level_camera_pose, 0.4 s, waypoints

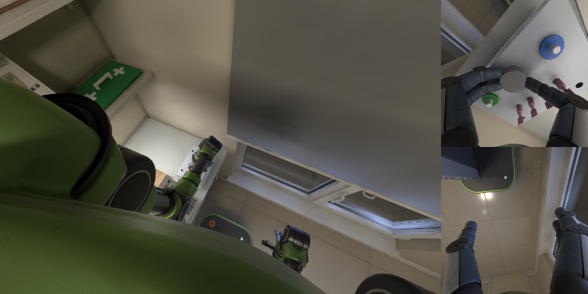R 250 922 -47, 5 99 10, 42 -11 90, 126, tips 0 -75 146, 12 74 147, -12 74 147. L -112 952 377, -2 100 -1, -96 -2 -29, 31, tips 0 23 127, 12 -25 131, -12 -25 130. Base. Head 25 62. Camera 1040, 0 88 47, 100 0 0
R563730238505599510542489590126t500500500i500500500m500500500 L472738344498600499404498471031t500500500i500500500m500500500 B500500500 E500500

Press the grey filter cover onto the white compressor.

L472741344498600499404497471016t500484492i500515493m500514494
